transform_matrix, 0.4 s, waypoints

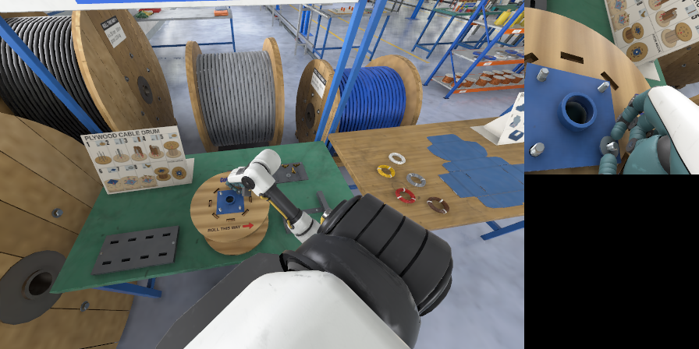R 396 -237 961, 0 0 -100, 90 44 0, 8, tips 18 30 106, 18 63 108, 6 44 67, -10 42 60, -21 40 55. Base. Head -41 51. Camera 48 -54 1546, 47 -41 -78, -66 -76 0
matrix: -0.436 0.900 -0.005 0.396 0.900 0.436 0.004 -0.237 0.005 -0.002 -1.000 0.961; gripper: 0.008; thumb: 0.018 0.030 0.106; index: 0.018 0.063 0.108; middle: 0.006 0.044 0.067; ring: -0.010 0.042 0.060; little: -0.021 0.040 0.055
base: 0.000 0.000 0.000
head: -0.714 0.891

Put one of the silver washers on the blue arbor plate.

matrix: -0.436 0.900 -0.005 0.396 0.900 0.436 0.003 -0.237 0.005 -0.003 -1.000 0.960; gripper: 0.010; thumb: 0.018 0.028 0.106; index: 0.018 0.065 0.108
